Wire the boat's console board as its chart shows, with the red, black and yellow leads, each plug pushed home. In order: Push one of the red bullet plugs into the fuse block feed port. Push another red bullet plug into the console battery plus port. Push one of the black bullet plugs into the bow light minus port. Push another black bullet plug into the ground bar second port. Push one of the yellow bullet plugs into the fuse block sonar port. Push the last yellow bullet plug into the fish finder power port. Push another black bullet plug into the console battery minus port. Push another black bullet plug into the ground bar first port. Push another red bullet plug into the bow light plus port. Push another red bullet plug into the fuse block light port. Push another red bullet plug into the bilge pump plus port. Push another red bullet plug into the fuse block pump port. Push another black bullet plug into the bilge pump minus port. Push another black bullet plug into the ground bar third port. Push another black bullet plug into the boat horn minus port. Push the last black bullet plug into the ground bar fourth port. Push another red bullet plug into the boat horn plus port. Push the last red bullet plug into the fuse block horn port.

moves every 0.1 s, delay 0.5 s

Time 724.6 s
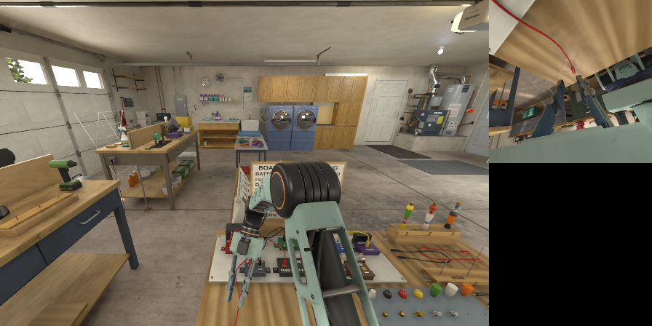C520 R493643344474577441592500460030e525535318

R500507500
R500503500
R500501500
hold
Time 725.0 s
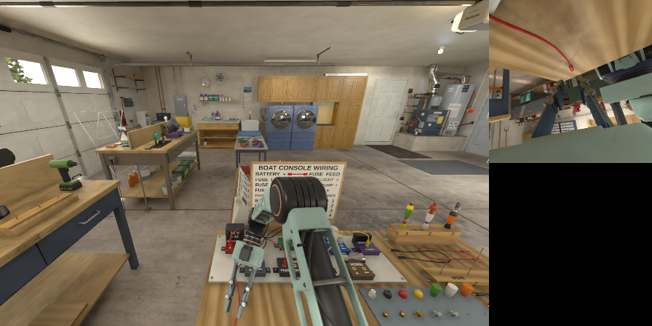C520 R492650341469563428592500461030e526546327

hold
R499502497500500500494
R499505492
R498509486500499500500
